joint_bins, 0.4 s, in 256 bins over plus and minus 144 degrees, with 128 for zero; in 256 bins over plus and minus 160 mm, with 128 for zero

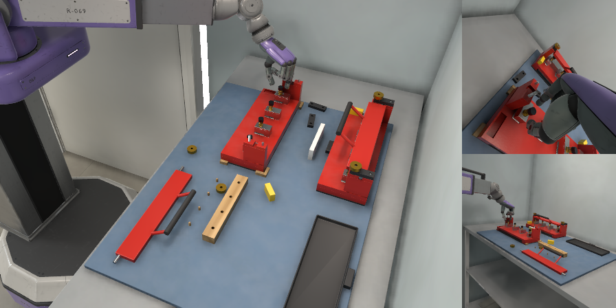R joints -36 84 163 -32 -60 40, 680 366 104, 2 -19 -98, 100 6 1, 13, tips 15 26 122, 15 71 123, 6 35 85, -8 31 77, -18 32 67. Torso joints 668. Base. Camera 1029 -627 820, -33 64 -69, 89 46 0

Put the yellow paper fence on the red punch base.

130 130 117 131 129 122 27 128 129 128 128 125 128 128 129 129 128 128 128 128 128 130 128 128 128 128
